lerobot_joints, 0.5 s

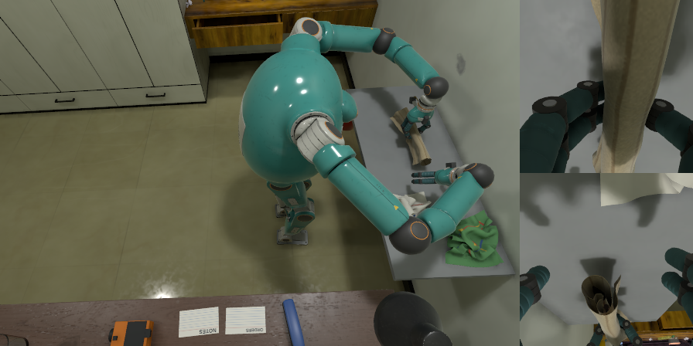R joints 58 69 -52 98 -75 69 35, 459 -209 910, 0 50 -87, -100 0 0, 101, tips 0 -60 145, 12 58 147, -12 58 146. L joints 82 29 -66 90 -102 92 81, 443 0 903, -1 -2 -100, 100 9 -1, 12, tips 0 31 145, 12 3 145, -12 2 145. Torso joints 483. Base. Camera -124 -741 1840, -3 53 -85, 100 -2 -5
{"right_j1.pos": 58.4, "right_j2.pos": 68.5, "right_j3.pos": -51.8, "right_j4.pos": 98.5, "right_j5.pos": -75.5, "right_j6.pos": 69.0, "right_j7.pos": 35.4, "right_grip.pos": 80, "right_thumb_x.pos": 0.0, "right_thumb_y.pos": -59.6, "right_thumb_z.pos": 145.3, "right_index_x.pos": 11.5, "right_index_y.pos": 58.3, "right_index_z.pos": 146.5, "right_middle_x.pos": -11.5, "right_middle_y.pos": 57.8, "right_middle_z.pos": 146.3, "left_j1.pos": 81.6, "left_j2.pos": 28.9, "left_j3.pos": -66.0, "left_j4.pos": 90.2, "left_j5.pos": -101.6, "left_j6.pos": 92.5, "left_j7.pos": 80.8, "left_grip.pos": 9, "left_thumb_x.pos": 0.0, "left_thumb_y.pos": 31.4, "left_thumb_z.pos": 144.7, "left_index_x.pos": 11.5, "left_index_y.pos": 3.0, "left_index_z.pos": 144.9, "left_middle_x.pos": -11.5, "left_middle_y.pos": 1.9, "left_middle_z.pos": 145.3, "t1.pos": 482.8, "forward.pos": 0.0, "left.pos": 0.0, "turn_left.pos": 0.0}

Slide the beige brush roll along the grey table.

{"right_j1.pos": 58.3, "right_j2.pos": 68.5, "right_j3.pos": -51.8, "right_j4.pos": 98.5, "right_j5.pos": -75.5, "right_j6.pos": 69.0, "right_j7.pos": 35.4, "right_grip.pos": 79, "right_thumb_x.pos": 0.0, "right_thumb_y.pos": -59.1, "right_thumb_z.pos": 144.9, "right_index_x.pos": 11.5, "right_index_y.pos": 58.4, "right_index_z.pos": 146.1, "right_middle_x.pos": -11.5, "right_middle_y.pos": 58.2, "right_middle_z.pos": 146.3, "left_j1.pos": 81.6, "left_j2.pos": 29.0, "left_j3.pos": -66.0, "left_j4.pos": 90.3, "left_j5.pos": -101.7, "left_j6.pos": 92.5, "left_j7.pos": 80.8, "left_grip.pos": 0, "left_thumb_x.pos": 0.0, "left_thumb_y.pos": 24.2, "left_thumb_z.pos": 142.9, "left_index_x.pos": 11.5, "left_index_y.pos": 7.7, "left_index_z.pos": 142.7, "left_middle_x.pos": -11.5, "left_middle_y.pos": 7.2, "left_middle_z.pos": 142.7, "t1.pos": 482.8, "forward.pos": 0.0, "left.pos": 0.0, "turn_left.pos": 0.0}
